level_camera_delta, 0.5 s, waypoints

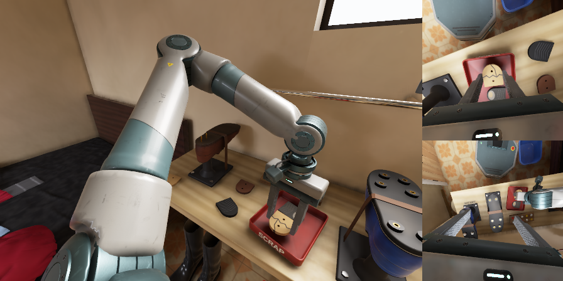R 359 40 209, 0 100 0, -59 0 81, 128. L 192 405 325, -1 100 1, -67 -1 74, 57. Base. Head 54 26. Camera 1210, 0 44 90, 100 0 0

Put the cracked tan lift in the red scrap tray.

R499500501500500500500 L502526500499500499490 B500500500
